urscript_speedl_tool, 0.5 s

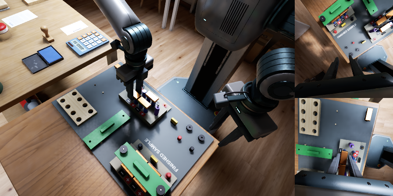R -6 570 418, 0 100 0, 70 0 71, 33. L 246 464 206, 0 100 0, -31 0 95, 42. Camera 662, 7 82 57, 100 -8 0

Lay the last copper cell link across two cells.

speedl(in_tool([0.076, 0.035, -0.060, 0.00, 0.00, 0.00]), a=5) # right
rq_move(176) # right
speedl(in_tool([0.000, 0.000, 0.000, 0.00, 0.00, 0.00]), a=5) # left
rq_move(172) # left
